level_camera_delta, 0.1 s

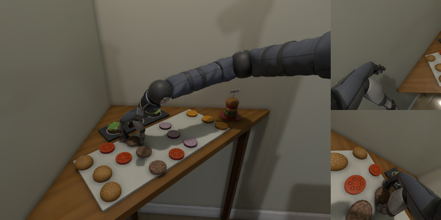R -123 415 559, -1 100 1, -93 -1 37, 48, tips 15 12 125, 24 76 125, 6 76 125, -10 41 62, -21 40 56. L -251 118 158, 0 100 0, 91 0 -40, 96, tips 15 12 123, 21 -106 124, 4 -106 125, -13 -107 122, -28 -104 102. Camera 443, -1 47 88, 100 1 0

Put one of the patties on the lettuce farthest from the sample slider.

R494486505500500500485t500504500i500497500m500498500r500500500l500501499 L500500500
